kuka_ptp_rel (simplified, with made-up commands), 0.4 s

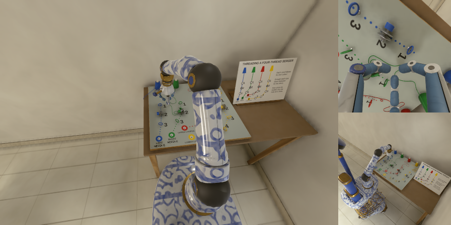R joints 2 40 17 81 -12 60 15, 593 91 853, 0 1 -100, 100 4 0, 20, tips 0 -18 133, 16 9 132, -16 9 132. Torso joints 438. Base. Head -6 51. Camera 15 143 1456, 62 -7 -78, -11 -99 0

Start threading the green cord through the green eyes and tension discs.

PTP_REL {A1 1.23, A2 1.04, A3 1.44, A4 5.91, A5 -2.44, A6 -6.34, A7 -7.88}
GRIP(20.5)
